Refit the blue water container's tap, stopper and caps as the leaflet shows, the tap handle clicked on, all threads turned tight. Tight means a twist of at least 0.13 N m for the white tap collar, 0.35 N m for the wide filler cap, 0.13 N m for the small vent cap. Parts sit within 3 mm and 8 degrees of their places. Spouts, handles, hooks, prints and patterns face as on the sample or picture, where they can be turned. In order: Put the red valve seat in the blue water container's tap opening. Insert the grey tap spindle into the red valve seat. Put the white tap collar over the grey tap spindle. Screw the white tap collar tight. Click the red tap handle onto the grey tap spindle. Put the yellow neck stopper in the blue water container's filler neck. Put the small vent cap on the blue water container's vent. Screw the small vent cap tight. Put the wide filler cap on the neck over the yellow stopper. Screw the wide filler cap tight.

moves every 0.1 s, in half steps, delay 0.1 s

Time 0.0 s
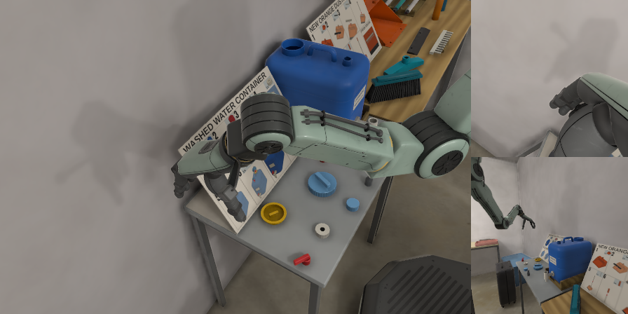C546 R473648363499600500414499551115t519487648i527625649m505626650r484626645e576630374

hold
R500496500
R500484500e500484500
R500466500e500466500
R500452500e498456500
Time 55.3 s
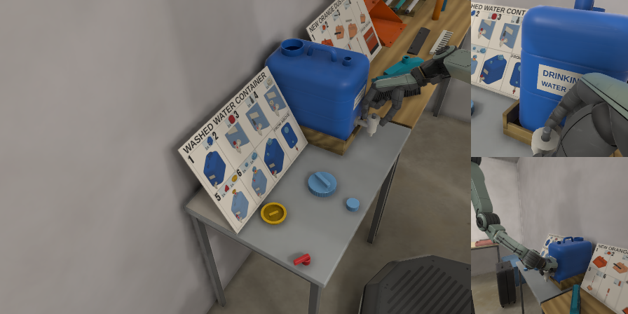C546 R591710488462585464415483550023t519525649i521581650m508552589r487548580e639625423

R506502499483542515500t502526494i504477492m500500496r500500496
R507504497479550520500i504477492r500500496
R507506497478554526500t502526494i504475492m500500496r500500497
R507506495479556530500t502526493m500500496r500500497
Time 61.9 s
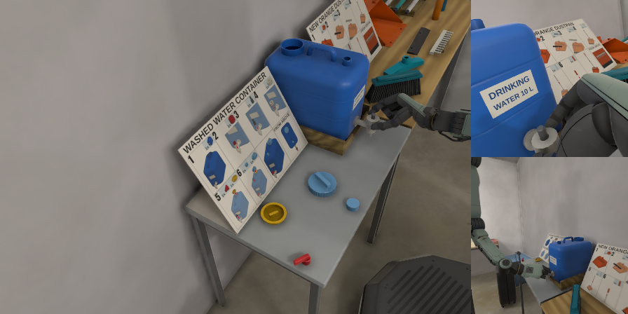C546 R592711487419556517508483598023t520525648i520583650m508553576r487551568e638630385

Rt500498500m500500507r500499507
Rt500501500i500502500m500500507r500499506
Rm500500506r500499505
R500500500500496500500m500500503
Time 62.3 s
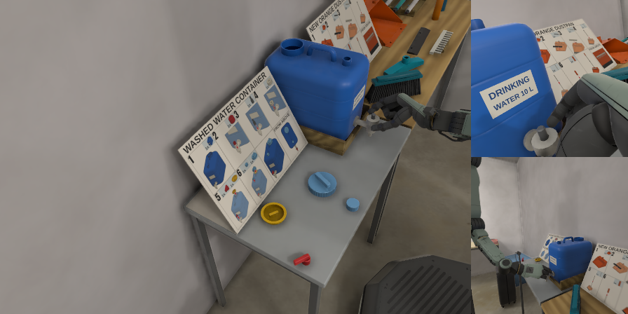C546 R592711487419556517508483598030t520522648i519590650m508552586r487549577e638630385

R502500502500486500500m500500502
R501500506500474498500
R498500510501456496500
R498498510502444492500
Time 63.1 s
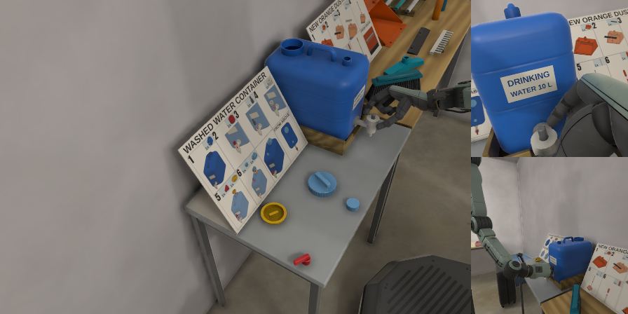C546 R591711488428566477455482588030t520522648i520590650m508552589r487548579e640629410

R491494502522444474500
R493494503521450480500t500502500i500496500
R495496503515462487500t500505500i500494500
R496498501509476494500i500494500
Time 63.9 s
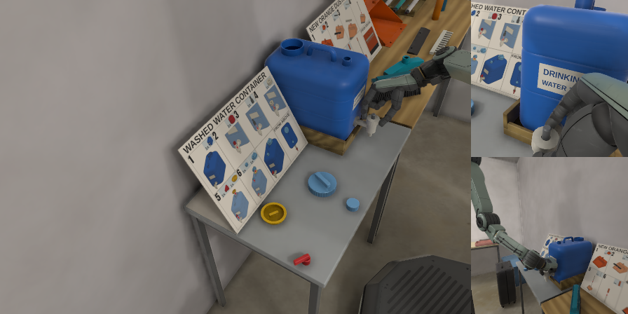C546 R591711487462585464415483549021t520527649i520582650m508552589r487548579e639625424

R502500498495512503500t501512498i502487497m500500498r500500498
R504502499490526508500t502523495i503480494m500500496r500500496
R506502499483542515500t502526493i503476492
R507504497479550520500t502527493i503475492m500500496r500500497
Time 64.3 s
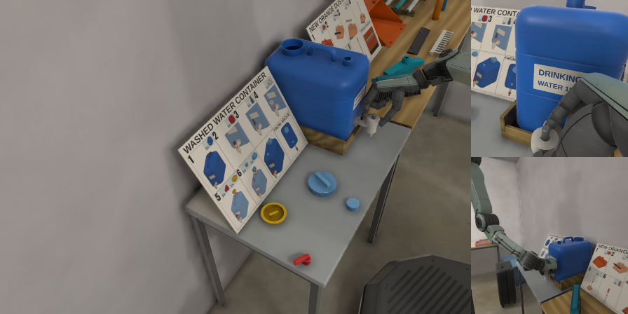C546 R591711488456583465421483558019t520528649i521580650m508552587r487548577e640626421

R509504496478554526500m500500496r500500497
R507506495479556530500m500500496r500500497
R506506493486558530500m500500496r500501497
R504504491493558525500m500500496r500501497
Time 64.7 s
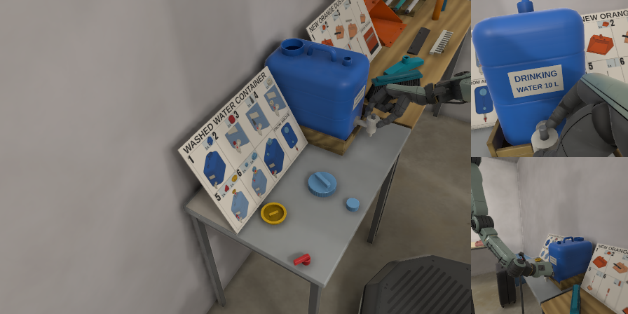C546 R592711487429566476454483587018t519529649i520580650m508552582r487549573e640628410

R502504490497560516500
R500500492501554506500m500501497r500501497
R498500491502540500500
R497500495502526500500
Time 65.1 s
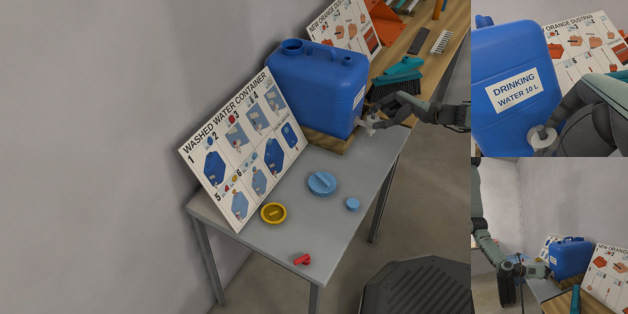C546 R592711487418557507496483599018t519528649i520579650m508553578r487550570e638630391

R498500500502514500500m500501499r500502499
R500500500
hold
hold
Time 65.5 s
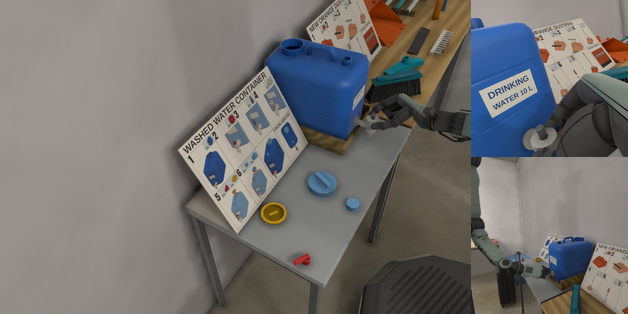C546 R592712486419557517509483598019t520529649i520579650m508554576r487552568e638630385

hold
Rt502522494i504478493
Rt501509498i502491498
Rt500499500i500501500
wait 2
Rt500500499i500501500
Rt500498500i500502500
Rt500495500i499507499m500499503r500499502
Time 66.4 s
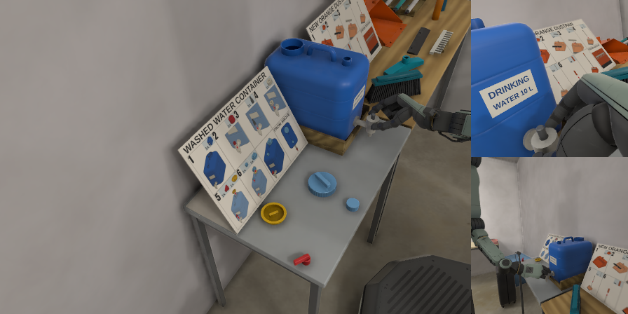C546 R592711487419557517509483598023t520526648i520582650m508554576r487552568e638630385

Rt500493500i499508499m500498508r500497507
Rt500496500m500498509r500497508
R500500500500498500500t500500501i500502500m499499508r500498508
R500500502500490500500t500502500m499500505r500499505
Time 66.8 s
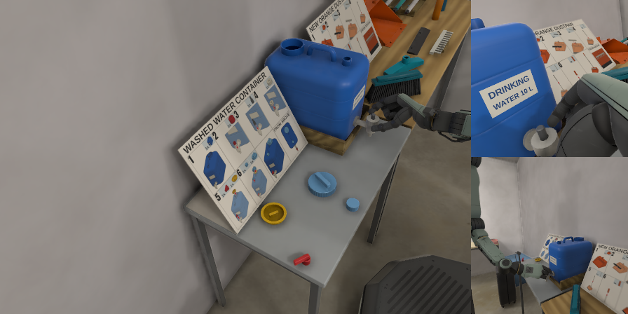C546 R592711487419557517508482598032t519520648i519590649m508552584r487549575e638630385

R501500504500480500500t500502500m500501504r500500503
R500500508500464498500
R498498510499450494500r500500501
R498498510501442486500
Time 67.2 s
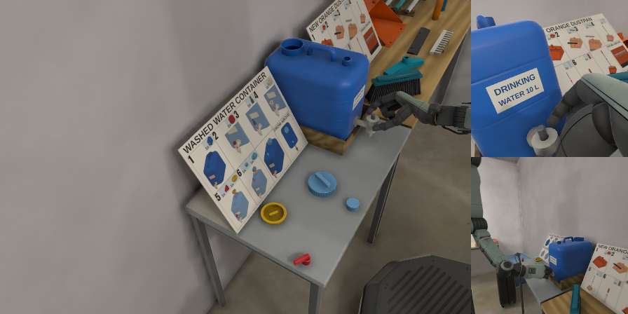C546 R591711487419558497483482597030t520522649i519590650m508553589r487549579e639630398

R496496507506438479500
R494494507512440474500
R493494505516442471500
R491494502522444472500
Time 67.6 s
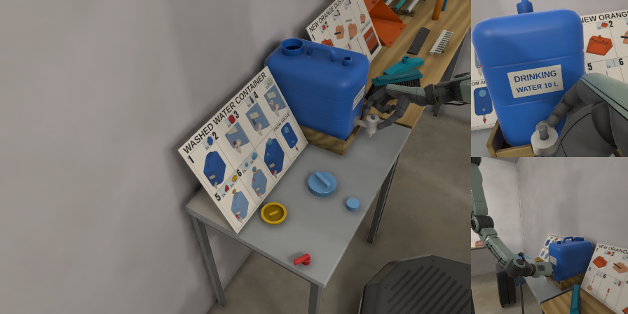C546 R591711487435571472445482581030t520522649i519590650m508553589r487548579e640628412

R489494502523446476500t500501500
R493496503518456483500t500504500i500496500
R496498501512470490500t500505500
R498498500507484497500t500505500i500496500
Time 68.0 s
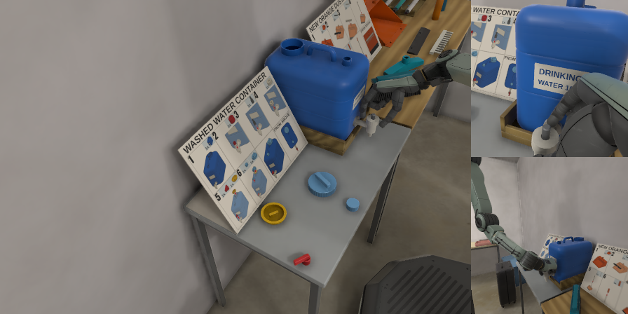C546 R591711487459584464417483554027t520524649i520588650m508553589r487548579e639626422

Rt500504500i500496500
R500498500500498500500t499504500i500496500
R498500500500500500500t499499500i500496500
R500500500498508502500i501496500
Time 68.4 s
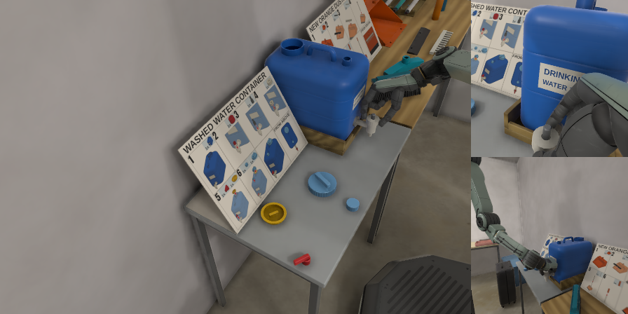C546 R591711487462585464414482549021t519528649i520584650m508553589r487548579e639625424

R502500500493520505500t500501500i500501500
R504502499486534509500t501510498i501493498m500500499r500500499
R507504497480546516500t502520496i502484496m500500496r500500497
R509506498479554524500t503527492i504477493r500500496
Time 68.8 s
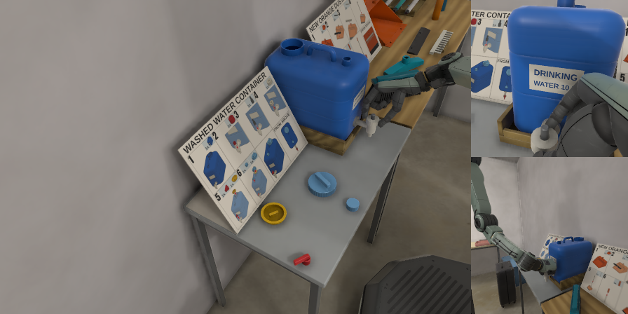C546 R591711487451580466426483566020t519528649i520582649m508553589r487548579e640626419

R509506496477556530500t503526493m500500496r500500496
R507506495483556531500i503477493m500500496r500500497
R503506495488558528500m500500496r500500497
R502504492494560519500m500500496r500500497
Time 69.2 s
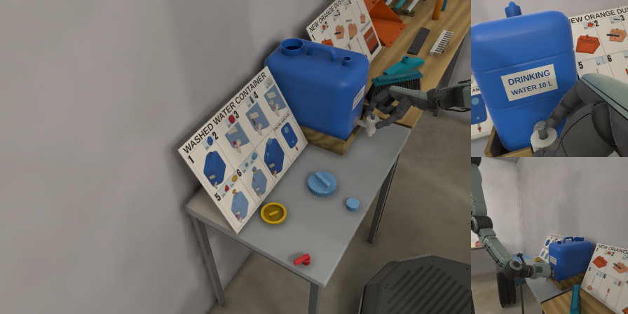C546 R592712487421560485470483594018t519529649i520580649m508553582r487548574e640629405

R498502491500560510500t502526493m500500496r500501497
R496500491501548504500m500500496r500501497
R497500495502534500500
R498500500502520500500m500501497r500501497
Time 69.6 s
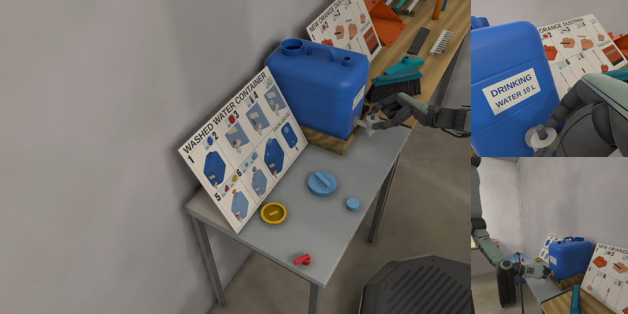C546 R592712486418556512503484599018t519529649i520580649m508553578r487549570e638630389

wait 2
Rr499502499
Rt502522494i503481495
Rt501509498i501492498r500500501
Rt500499500i500500499r501498501
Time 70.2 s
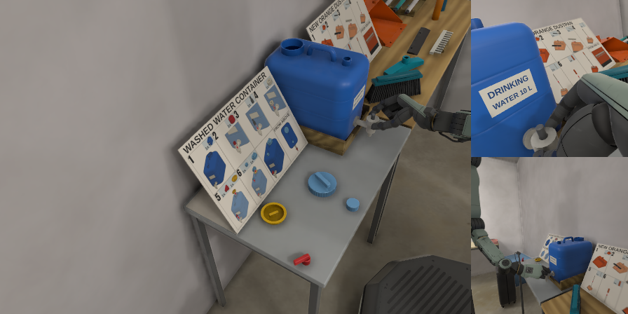C546 R592712486419556517509483598019t519529649i520581649m508554575r486552567e638630385

Ri500501500
hold
Rt501500500i500501500
Rt500499500i500502500
Rt500495500i499506500m500499503r500500502
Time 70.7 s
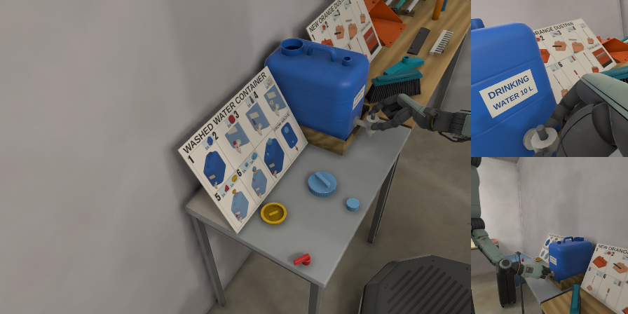C546 R592712486419556517508483598023t519526649i520583649m508554575r487550568e638630385

Rt500495500m500498508r500499506
Ri500504501m500498509r500499507
Rt500499500m500499508r500499507
R500500500500492500500t500501500i500501500m499501506r500500505
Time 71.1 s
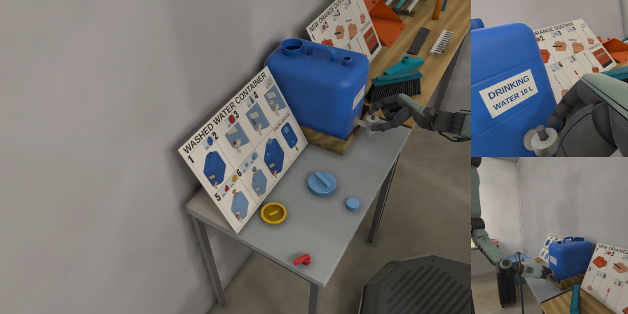C546 R592712487419556517508483598029t519521649i520589650m508552585r487549576e638630385

R499500504500480498500r500500504
R498500508501464496500m500501502
R498500510501448494500
R498498510502440488500m500500501
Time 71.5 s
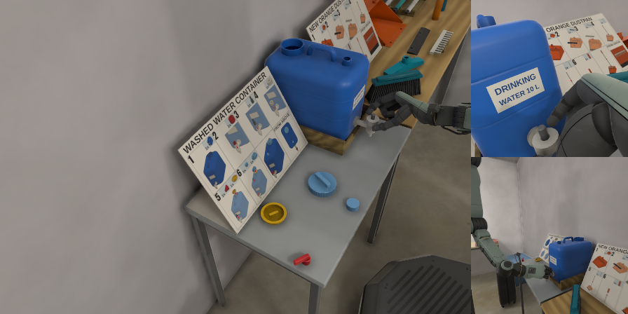C546 R591712487418558501488482598029t519522649i520590650m508553589r487549579e638630392

R498496510504440478500
R496494507512442472500
R493494503518442471500
R491494502520444472500
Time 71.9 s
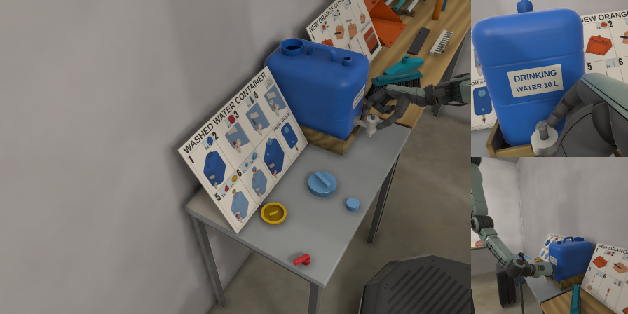C546 R591711487435571472445482581029t519522649i519590650m508552589r487549579e640628411

R491494502521446476500t500501500
R493496503518456483500t500505500i500496500
R496496501512468490500
R498498500507482497500t500505500i500496500
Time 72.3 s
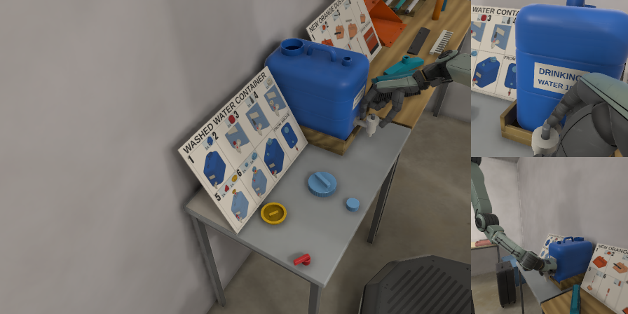C546 R591711487459584464417483554025t519525649i520588650m508552589r487549579e639626421

Rt500504500i500496500
R500498500500500500500t500499500i500496500
Ri500496500
R500500500498508502500i500496500
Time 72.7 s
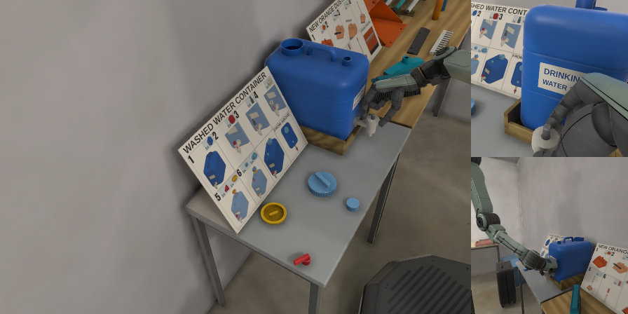C546 R591711487462585464415483549022t519527649i520584650m508552589r487549579e639625424

R502502500493520505500t500503500i500498500
R504504499485534511500t501513498i501489498m500500498r500500498
R507504497480546518500t502522495i503481495m500500496r500500496
R507504497479554524500t503526493i504477493
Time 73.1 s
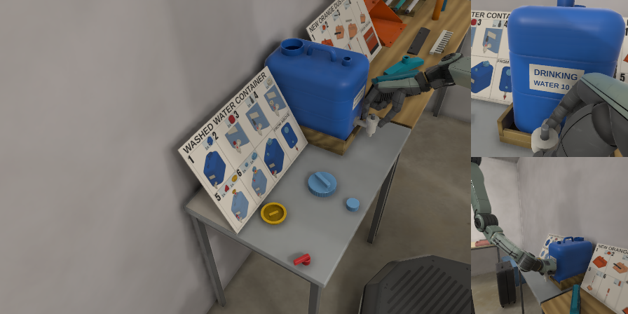C546 R591711487450580466427482566019t519528649i520581650m508552588r487549578e640626420

R507506497478556528500m500500496r500500496
R507506495482556529500t503527492i504476492m500500496r500500497
R506506493488558528500m500500496r500500497
R502504492496560520500t503526493m500500496r500500497
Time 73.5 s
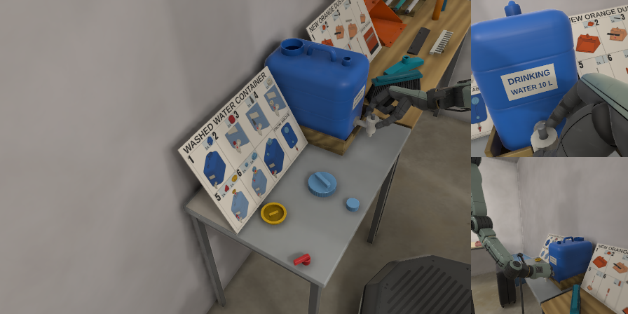C546 R592712487424562481464483592018t519529649i521580650m508553583r487549573e640629409

R498500491500560510500
R498500491501548504500m500500496r500501497
R497500495502534500500
R498500500502520500500
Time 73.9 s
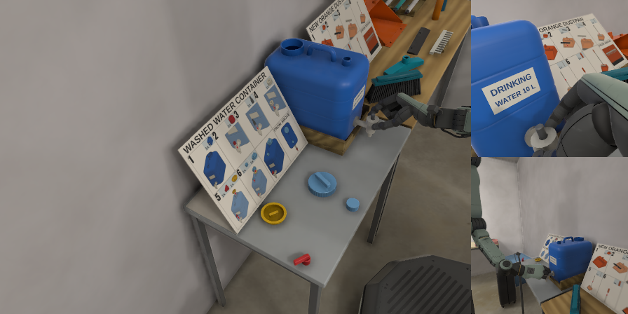C546 R592712486419557514505484599018t520529649i521580650m508553577r487550569e638630387

Rm500501498r499501498
hold
R496498501
Rt502523494i503480494r500501500
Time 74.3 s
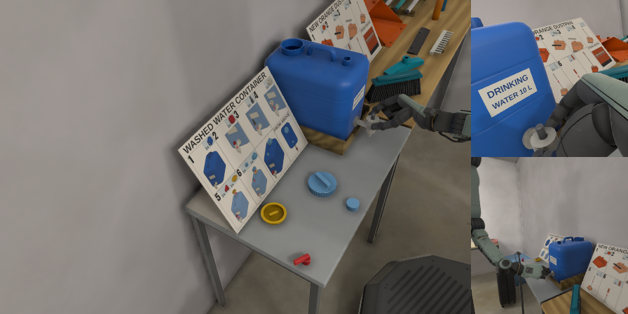C546 R592712486419556517509484598018t520529649i521580650m508554575r486551568e638630385

Rt501510498i501491498
Rt500499500i501500500r500500501
Ri500501500r500499500
hold
Rt501500500i500501500
Rt501499500i500502500
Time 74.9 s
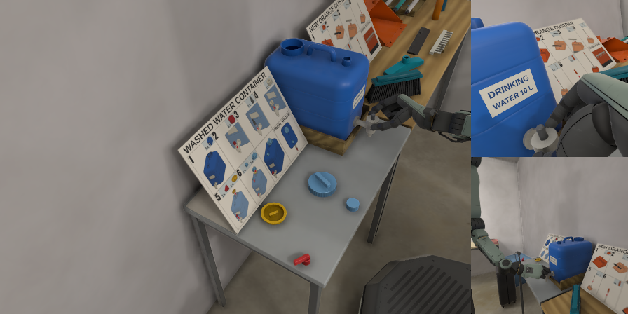C546 R592712486419556517508483598022t519526649i520582650m508554575r486550568e638630385

Rt501495500i500506500m500499503r500499503
Rt500494500i499507500m500499507r500499506
Rt499497500m500500507r500499507
Rm500500507r500499507
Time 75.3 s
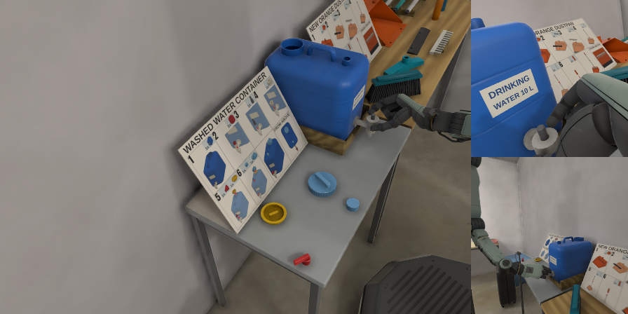C546 R591712487419556517508483598030t520521649i520589650m508553582r486549573e638630385

Rt500501500m500500507r500499505
Rt500501500r500500504
R502500502500492500500
R501500504500480500500m500500502
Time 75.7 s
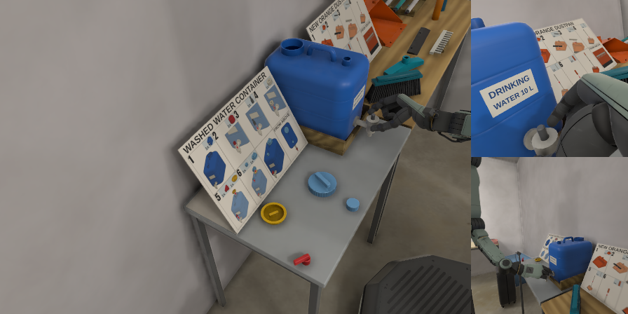C546 R592712487419556515506483598030t520522649i519590650m508553588r486548579e638630386

R498500508500464498500
R498500510501450494500
R498498510503440486500
R496496509506438479500
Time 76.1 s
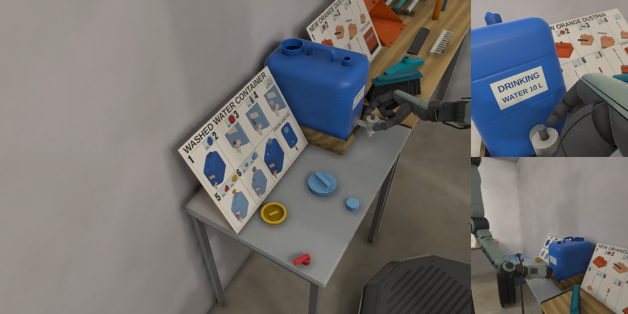C546 R591712487421560488472482594029t520522649i519590650m508552590r486549580e640629403

R496494507512440472500
R493492505517442469500
R491492502522444472500
R491494502523446476500t500502500i500499500
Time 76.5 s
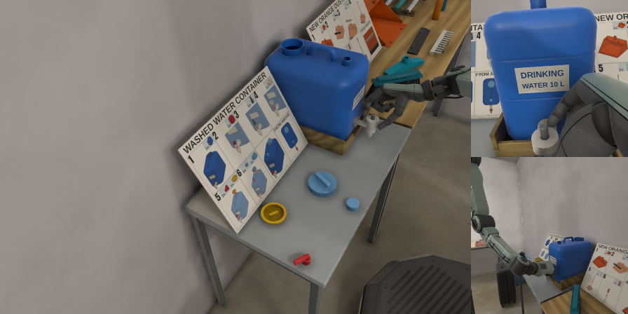C546 R591711487446578467431482570029t520522649i519590650m508552590r486549580e640627417

R493496503518456483500t500505500i500496500
R496498501512470490500t500505500i500495500
R498498500507484497500t500505500i500495500
Rt500505500i501495500
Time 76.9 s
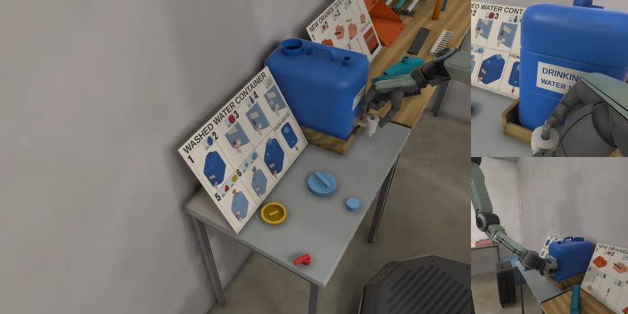C546 R591711487462585464415482549022t520527649i520585650m508552590r486549580e639625423

Rt500499500i501495500
Ri500495500
R500500500496508501500t500508498i500494499m500500499
R502502500493518505500t501519496i502486496m500500496r500500497
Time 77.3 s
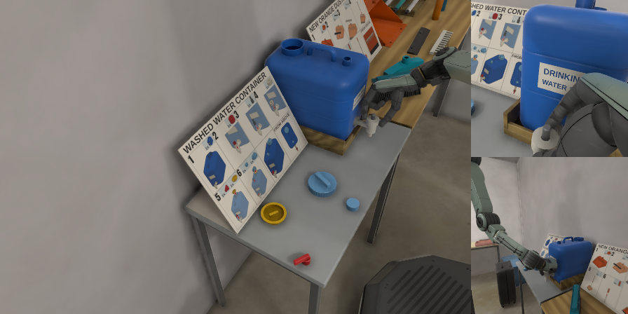C546 R591711487461585464415482550021t520526649i520582650m508552590r486549580e639625424

R504502499488534510500t502528493i503478493
R507504497480548516500t503527493i504478493m500500496r500500496
R507504497476552526500t503527493i504477493m500500496r500500497
R509506498477554530500m500500496r500500497
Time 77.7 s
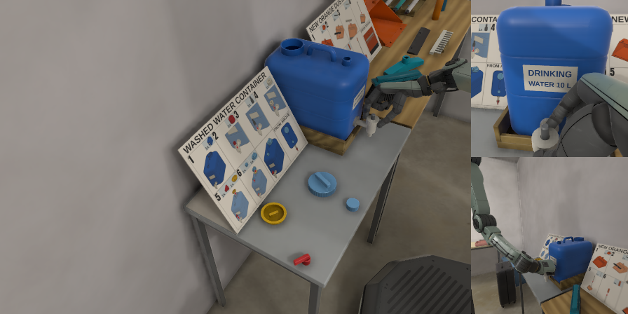C546 R591711487444576468435483574018t519529649i521581650m508553585r486549576e640627417

R507506495483556531500m500500496r500501497
R504506493490558529500m500500496r500501497
R502504492496560520500
R500500492500560508500t502527492m500500497r500501497
